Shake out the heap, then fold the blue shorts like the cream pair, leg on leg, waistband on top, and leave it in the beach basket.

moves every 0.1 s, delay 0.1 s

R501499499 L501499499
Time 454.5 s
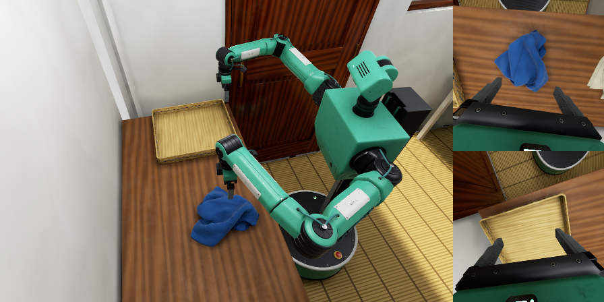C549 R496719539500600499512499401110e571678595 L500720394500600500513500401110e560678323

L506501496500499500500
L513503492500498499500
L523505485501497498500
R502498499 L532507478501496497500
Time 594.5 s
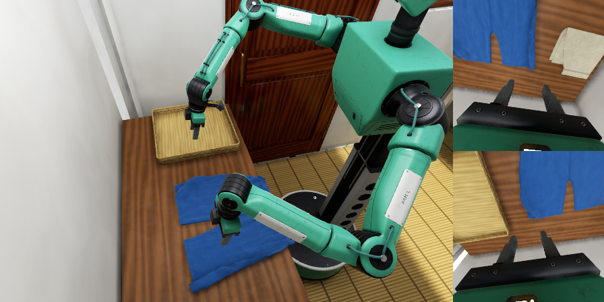C549 R464702444483598496524500403049e522610517 L494700334483599496524500403059e589673309

R502524501e499527497 L502524501e498523502
R501521501e499526498 L502521501e497522502
R501519502e499524498 L501519501e497521502
R501519502e499523498 L501517501e496520502
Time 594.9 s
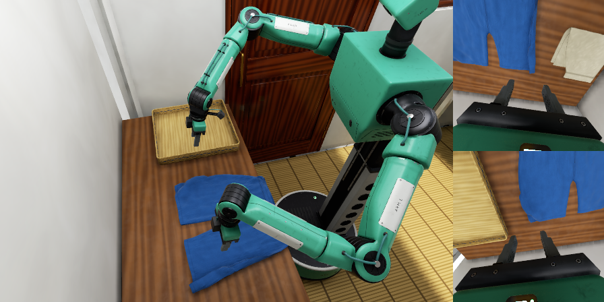C549 R464712444483598496524500403049e522619517 L494710334483599496524500403059e590682309

R501520501e499524498 L501519502e497521502
R501519501e499524498 L501518502e497521502
R501518501e499523498 L501519501e497521502
R501517501e500523498 L501518501e497520502
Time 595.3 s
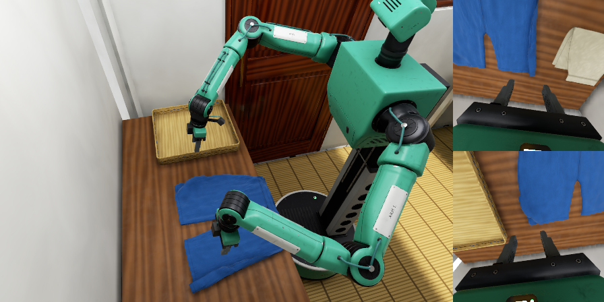C549 R464721445483598496524500403049e522628517 L494719334483599496524500403059e590690309

R502520501e499524498 L501519501e497521502
R502520502e499524498 L501519501e497521502
R501519502e499524498 L501519501e497521502
R501519501e499524498 L501519501e497521502
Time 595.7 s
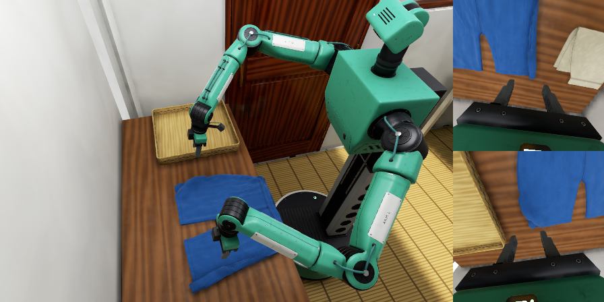C549 R464728445483598496524500403049e522634517 L494726334483599496524500403059e590697309

R501521501e499525497 L501520501e497521502
R501520501e499524498 L502519501e497521502
R501518501e499523498 L501518501e497520502
R501517501e499522498 L501517501e497519502
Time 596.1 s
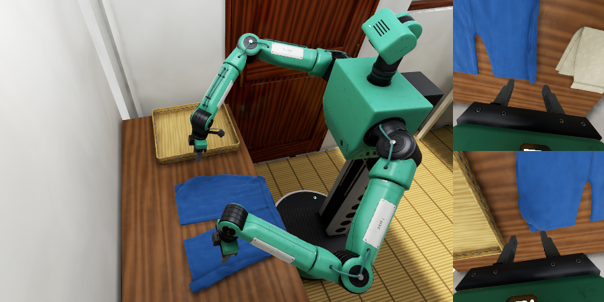C549 R464738444483598496524500403049e522645517 L494736334483599496524500403059e590707309

R501518502e499522498 L501518502e497519502
R501517501e500521498 L501516502e497519501
R501520501e499524498 L501519501e497521501
R501520501e499525498 L501520501e497522502
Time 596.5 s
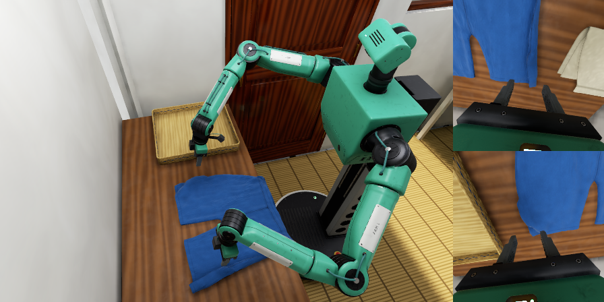C549 R464746445483598496524500403049e522653517 L494744334483598496524500403059e589716309

R501518501e499523499 L501518501e497521502
R501513501e500520499 L501513501e496519502
R502508501e500514499 L501507501e496513501
hold
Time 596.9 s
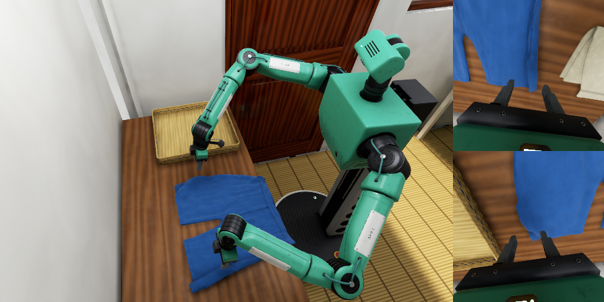C549 R464753444483598496524500403049e522660517 L494751334483599496524500403059e589723309

hold
hold
L501500501
L501500501
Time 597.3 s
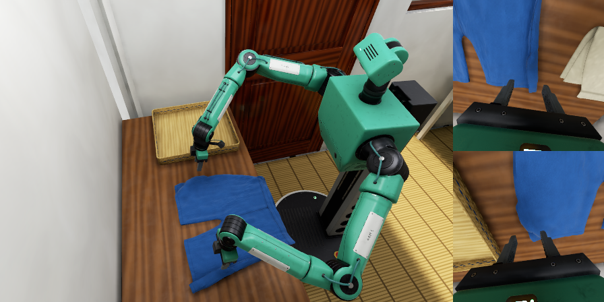C549 R464753445483598496524500403049e523660517 L494751334483598496524500403059e589723309

R501500502 L501500501500499500496
R506501505497499500500 L499503502498498500500
R512503509493498499500 L496508503496498500490
R519506515489498498500 L492513504494496500500
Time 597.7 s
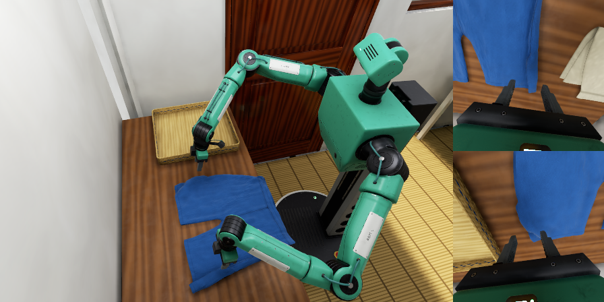C549 R465754445483598493525498403049e523660522 L494753334484598494526498403046e588724310

R524508519486498497500 L489516505492495500490
R527509520484497497500e509512548 L488518505490494501500
R527508520484497497500e512516549 L488519504490494501490
R527507519484497497500e514521548 L489519504491494501500e484502514
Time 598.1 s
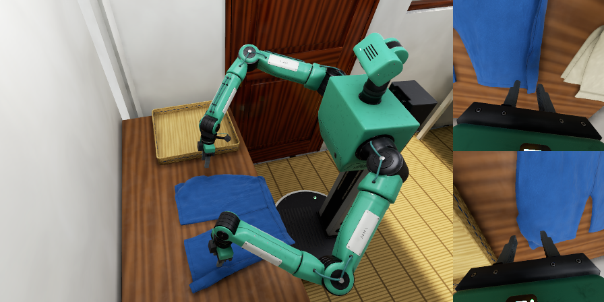C549 R475758453488596473528478407049e527664542 L489760335484597481533487407026e583726315

R528507520484497497500e517525548 L489519504491494500490e483497512
R527507520485497497500e519526545 L489518504490494500500e482497513
R527508520485497497500e522530543 L488518505490494501492e481498515
R527507520484496497500e524531541 L488518504491494501500e481495515
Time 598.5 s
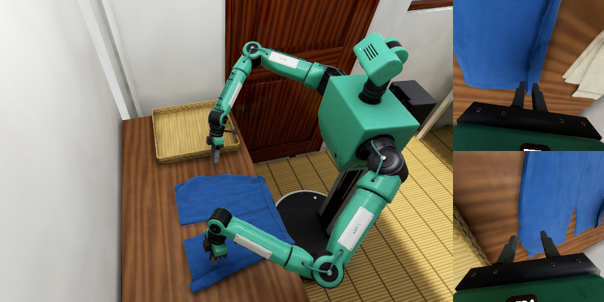C549 R486761461493588452531457415049e535674562 L484768337487593467541475412005e576725320

R526507520485496497500e526531538 L489517504491494500495e481493515
R521505516488498497500 L492514503493496500500e483494513
R516504511491499498500 L494510503495497501500e487496511
R509501505495499499500 L497505500
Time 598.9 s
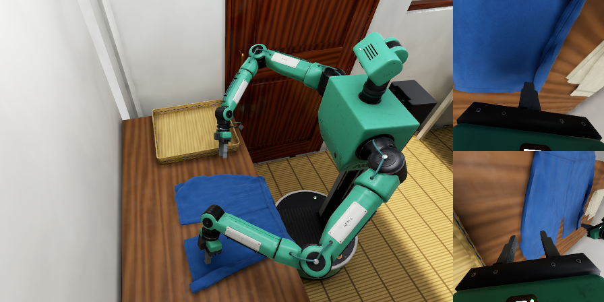C549 R494764468498578437532441426049e543682573 L480775338489589456547466419000e571723324

L500502500499499500500
hold
hold
hold
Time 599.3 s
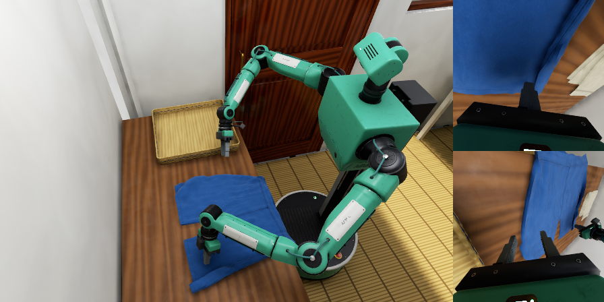C549 R496764469500575434532437429049e546685576 L479776338490588454549464421000e569722325

R502499500
L501499499
L501499498
hold
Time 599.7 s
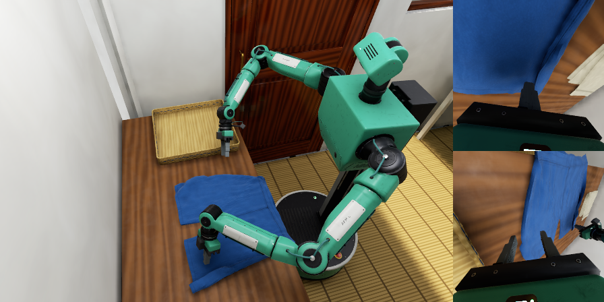C549 R496764469500575434532437429049e546685576 L479776338490588454549464420000e569722325

hold
hold
L501506501503501500500
L502514501506502500500
L502520499510502501500
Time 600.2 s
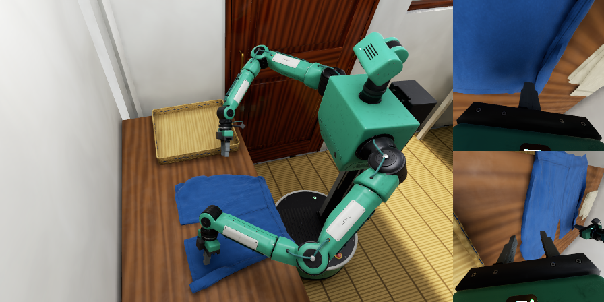C549 R496764469500575434532437429049e546685576 L479777338490589455548465420000e570722325

L503522497513503501500
L504516495512503500500
L505509493510503500500
L506503490
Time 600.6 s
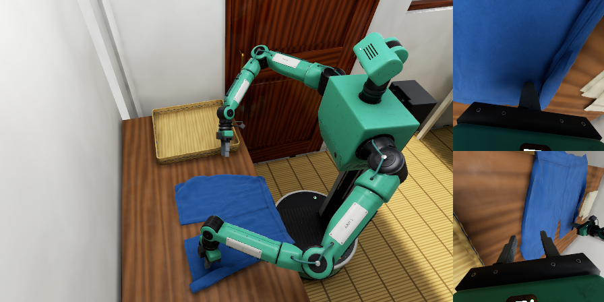C549 R496764469500575434532437429049e546685576 L480786337488595472545480413000e575725321

L508502487
L509501485
L508500485
L509498484
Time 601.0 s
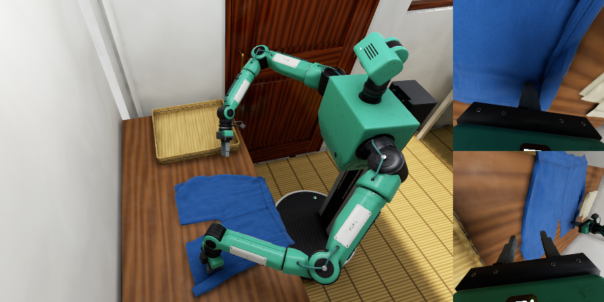C549 R496764469500575434532437429049e546685576 L482786332487596475544483412000e579724318

L509497485
R501499500 L508495486
L507494487501500500500
L507495488503500501500
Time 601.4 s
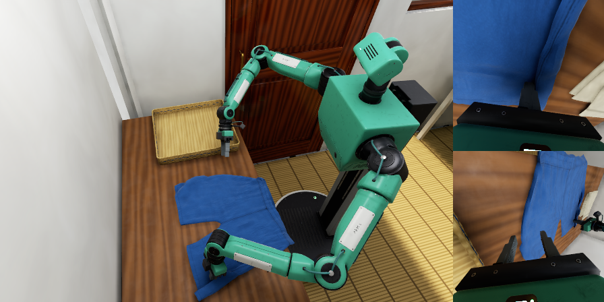C549 R496764469500575434532437429049e545685576 L485785326487596475544483412000e582723314

L507497487505501502500
L507499488507502504500
L508500488508502504500
L508501489508502504500e515503492
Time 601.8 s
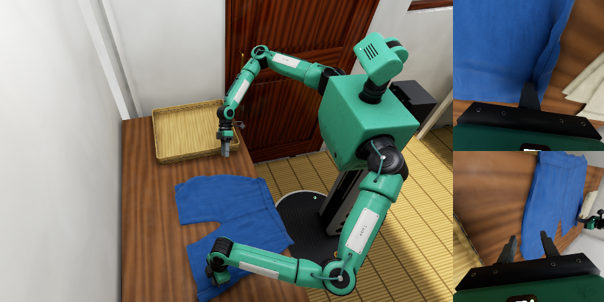C549 R496764469500575434532437429049e545685576 L488784320483597483543492410000e589722309

L507501488506502503500e512503494
L507502488
L507501487501500500500
L508500486501500500500
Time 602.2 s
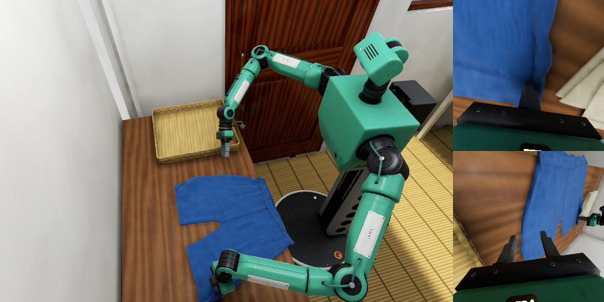C549 R496764469500575434532437429049e546685576 L490785316480597490541499409000e594722306

L508498485
L507493490
L505488495
L504477498
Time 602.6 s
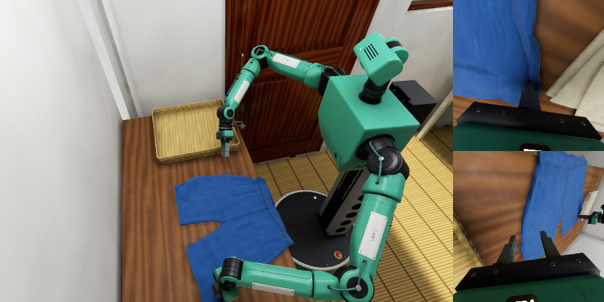C549 R496764469500575434532437429049e545685576 L493784311480598491541500409000e596721304

L503469500
L502467501
L503474501
L501484501
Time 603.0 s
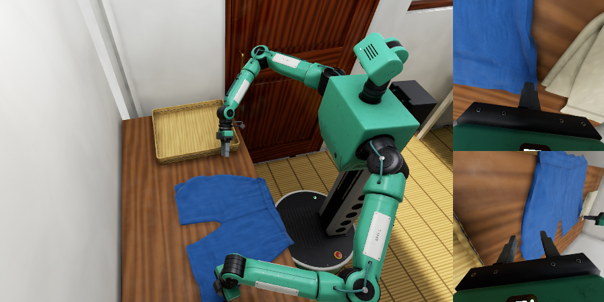C549 R496764469500575434532437429049e545685576 L494772310480597491541500409000e598716301

L501494501
hold
hold
R506499500 L496496509499501501510
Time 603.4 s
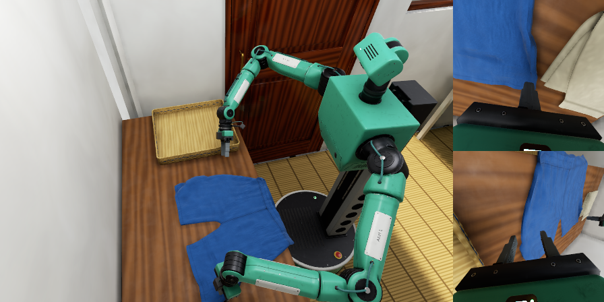C549 R496764469500575434532437429049e545685576 L494770310480598491541500409000e598715301

R511499500500500499500 L489494520499502502508
R517500500 L482491533499503504500
R521501499500500499500 L477490541499504505503
R523501498500499498500 L475489545499504505500
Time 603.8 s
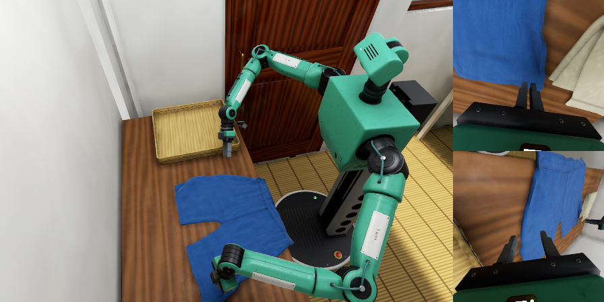C549 R501765469501575434531437429049e547684578 L488768320476597490538500408006e592717304

R522501498 L476491546499504505505e473509521
R522501498500500498500 L476492546499504505500e474510522
R521501498 L477493546499505505504
R521502497499500499500e501499501 L477493545498505505500
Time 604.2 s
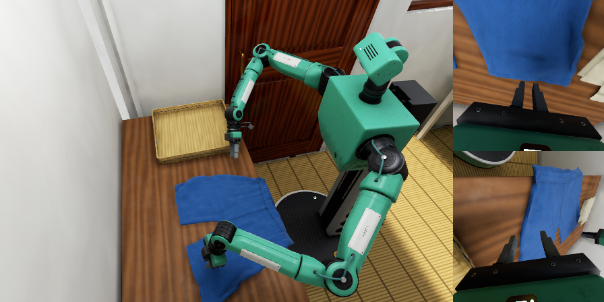C549 R509765468503575434530437429049e548684579 L479765336470595491533501406016e584719311

R521503497499500498500e500499500 L478494546499504506505
R520503497 L479497546499504506500
R520503497500500498500 L479497546499504505505
R519502496 L479496547499505505500
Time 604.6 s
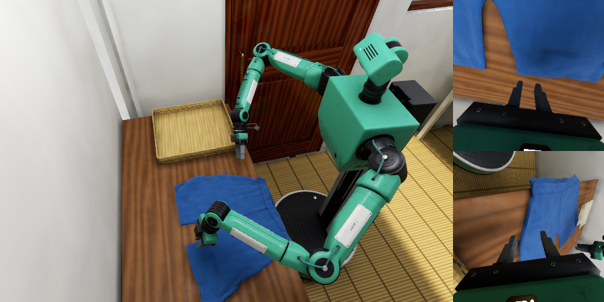C549 R518767467504575434529435429049e549683580 L468763358461592491526502404030e571722322

R519503496500499499500 L481498547499505505504
R518503496500499498500 L482499546499504505500e479507532
R518504496 L482500547499503504504
R518504495500500499500 L483502547499503504500
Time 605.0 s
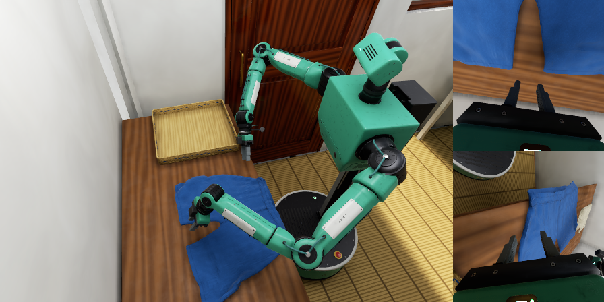C549 R524768465506575434528435429049e549683580 L461762375455589492521502402034e565723331

R517505495500500499500 L483502547499503504504
R517505495500500498500e494498494 L484504547499503504500
R517506495e494500493 L483505547499503504504
R516506495500500498500e497507496 L484507547500503503500
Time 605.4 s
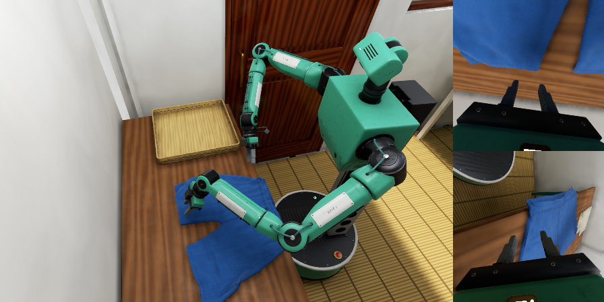C549 R532771463508574434526434429049e547682578 L452764397450586493516501401046e554724349

R516507494e500516498 L485508547500503503504
R515508494500500499500 L486510547499503504500
R515508494500500499500 L486510547499503504504e485491542
R515509494500500498500 L486511547499503504500e486489543
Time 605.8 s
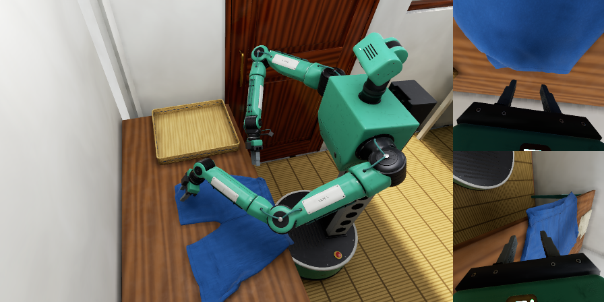C549 R538775461509574434525434429049e546687577 L445769417446584494512500401054e548723366

R514508494 L487511546500503504500e485485544
R511507495500500499500 L490511538500502503500
R509504495 L493506526500502502500
R506502496 L498503513
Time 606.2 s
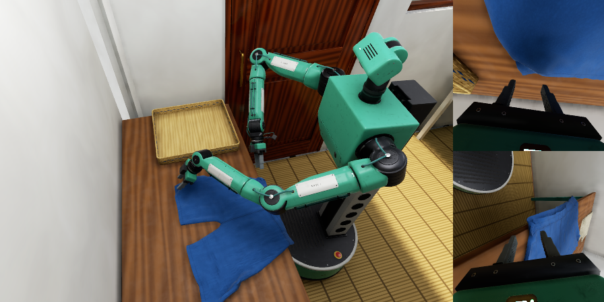C549 R542778460511574434523433429049e545688575 L440773433442582495509500400054e545719379

L500500504
hold
hold
hold
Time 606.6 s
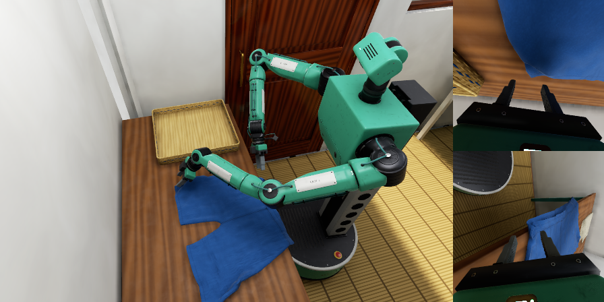C549 R543778459511574434523433429049e545689574 L439774437442581496507500400054e544718383

hold
R501500498
R501500497
hold
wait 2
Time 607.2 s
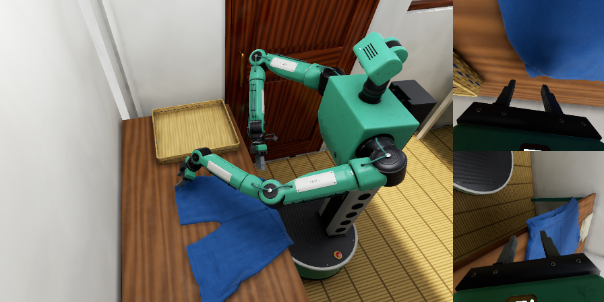C549 R543779458511574434523433429049e544689574 L439774437442581496507500400054e544718383

R504500497502503499500 L501500499
R507501494502507498500 L500501499
R510503491503511498500 L500504498
R511505489503515498500 L499505498
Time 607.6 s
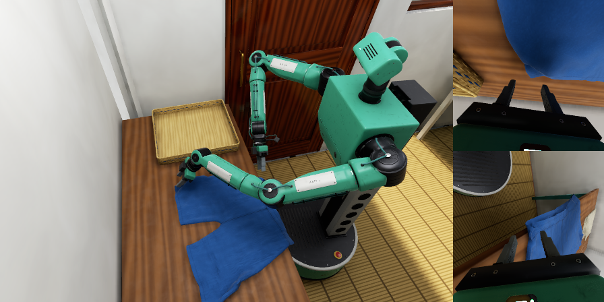C549 R544779457508575435517434427049e544691574 L438775437442581496507500400054e544719383

R511506489504517498500 L499506498
R509506490504517498503 L499506499
R506506490504517498500 L500507499
R505507490503517498500 L500507499500500501497
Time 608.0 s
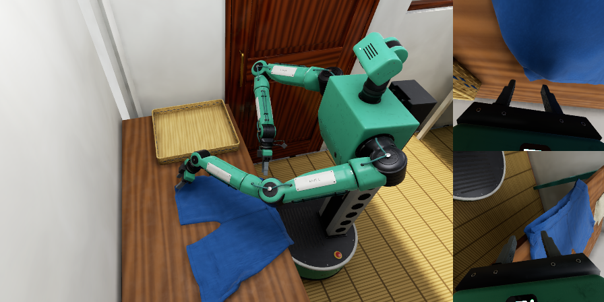C549 R548782453495579439498438421052e549706575 L437778436442581496507500400054e545719385

R503508491503516498500e502525489 L501507499
R502508491503514498500 L501508499
R501508491502509499500 L501508499
R501509491 L501508499
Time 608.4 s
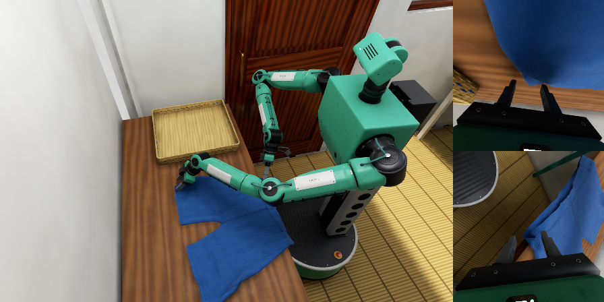C549 R549786449485582445478442421052e551719569 L437782436441581496507500400051e545721387

R500510492 L502508499e499498506
R499511492 L502509499e498496507
R498509494 L501506499
R498506496 L502505499
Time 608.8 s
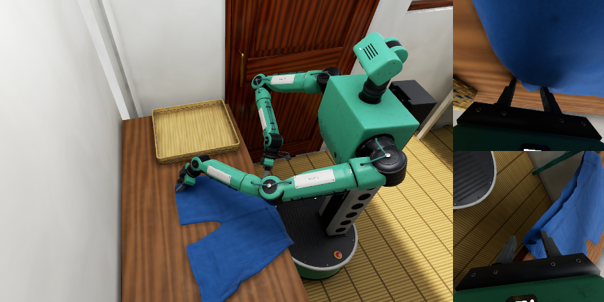C549 R548790446484582445478442421052e550723566 L437785436441581495507500400051e545720388

R499503498
hold
R500500499
hold
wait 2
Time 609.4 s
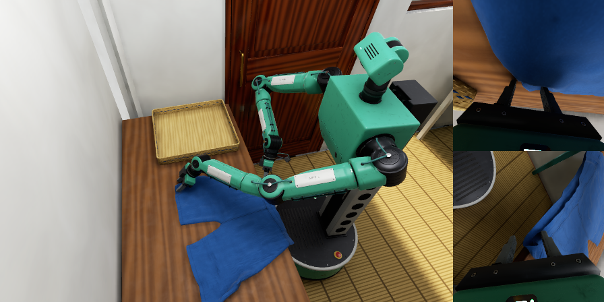C549 R548791446484582444478442421052e550723566 L437785436441580495507499400051e545720388

R500500499
hold
R500500499
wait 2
R500499498501500500492 L502505498501500499493
R499497496501500500483 L502505498501500499485
R499496495 L502504498
R499499497500500500490 L502504498502500499490
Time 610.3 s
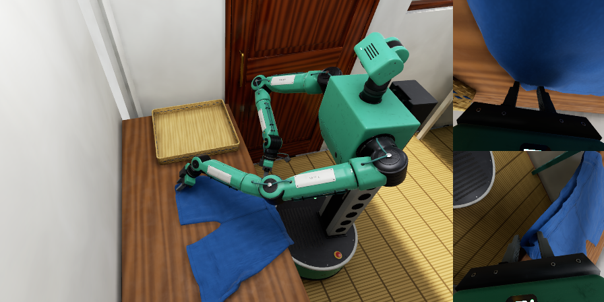C549 R547790444484582445478442421036e549723565 L437785436441580495507499400036e545720388

R499498496500500500490 L502504498501500499490
R499498496501500499493 L502504498501500499492
R499497496
R499498496501500500490 L502503498501500499492
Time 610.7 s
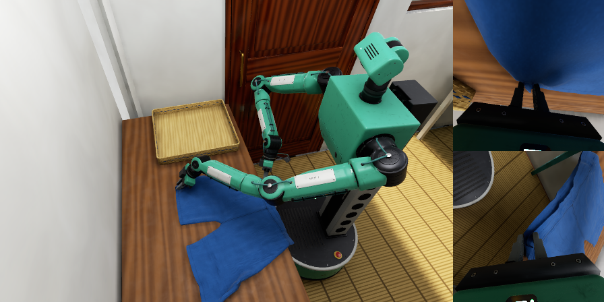C549 R547789443485582445478442421019e548722564 L437785435441581495507499400019e545720387

R499497495 L502503497
R500498496500500500497 L502503497501500499494
R500497496
R500498497 L502503497
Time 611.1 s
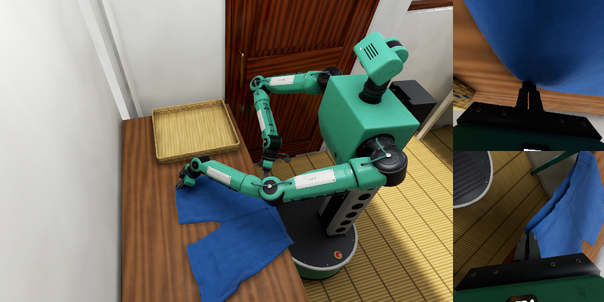C549 R546787442484581444478442421004e547723563 L437785435441581496507500400004e545720386

hold
hold
R501500499
hold
R501499499
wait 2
